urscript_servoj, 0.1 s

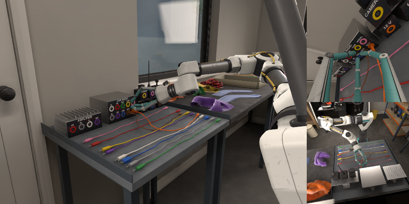R joints 149 55 -119 112 -129 36 66, 809 -146 81, 88 29 -39, -37 -13 -92, 15, tips 0 -14 198, 12 7 199, -12 6 199. Torso joints 101. Base. Camera 88 522 357, 64 -72 -26, -75 -66 0
servoj([2.6033, 0.9569, -2.0855, 1.9628, -2.2447, 0.6343, 1.1500])
rq_move(233)
set_thumb([0.000, -0.014, 0.198])
set_index([0.012, 0.007, 0.199])
set_middle([-0.012, 0.006, 0.199])
set_torso([0.101])
set_base([0.000, 0.000, 0.0000])

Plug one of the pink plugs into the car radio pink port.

servoj([2.6293, 0.9452, -2.1374, 1.8459, -1.7867, 0.4599, 0.6430])
rq_move(227)
set_thumb([0.000, -0.016, 0.199])
set_index([0.014, 0.008, 0.199])
set_middle([-0.014, 0.008, 0.199])
set_base([0.000, 0.000, 0.0001])
